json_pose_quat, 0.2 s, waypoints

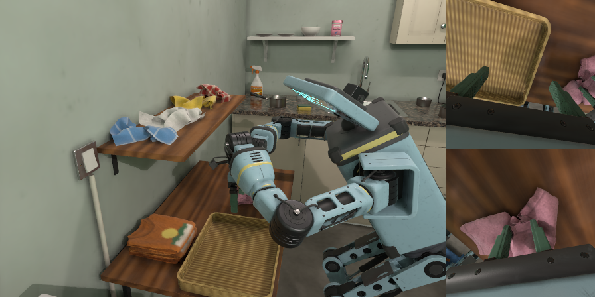R 490 49 846, 3 -1 -100, 94 -33 3, 35. L 509 264 938, 0 0 -100, 0 -100 0, 110. Base. Camera 321 1162 1491, 24 -90 -37, -97 -26 -1
{"right": {"position": [0.490, 0.049, 0.846], "rotation": [0.014, 0.816, 0.578, 0.009], "gripper": 0.035}, "left": {"position": [0.509, 0.264, 0.938], "rotation": [0.000, -1.000, -0.001, 0.000], "gripper": 0.110}, "base": [0.000, 0.000, 0.000]}

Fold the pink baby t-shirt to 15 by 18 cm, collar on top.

{"right": {"position": [0.489, 0.050, 0.846], "rotation": [0.013, 0.816, 0.577, 0.008], "gripper": 0.025}}
